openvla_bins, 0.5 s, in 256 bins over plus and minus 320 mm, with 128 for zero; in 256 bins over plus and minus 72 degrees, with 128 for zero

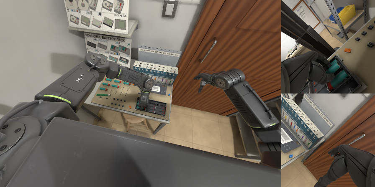R 356 -56 585, 0 50 87, 7 -87 50, 81, tips 13 -10 103, 18 89 104, 3 89 105, -11 90 102, -24 88 86. L 9 80 699, 3 39 92, 25 -89 37, 14, tips 13 -27 104, 19 -54 105, 5 -53 105, -8 -35 47, -18 -35 43. Base. Head 12 60. Camera 695, 0 -50 -87

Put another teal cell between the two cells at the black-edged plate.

128 128 128 128 128 128 255 128 128 128 128 128 128 128 128 128 128 128 128 128 128 128 128 129 129 128 128 128 1 128 128 128 128 128 128 128 128 128 128 128 128 128 128 128 128 128 128 128 128
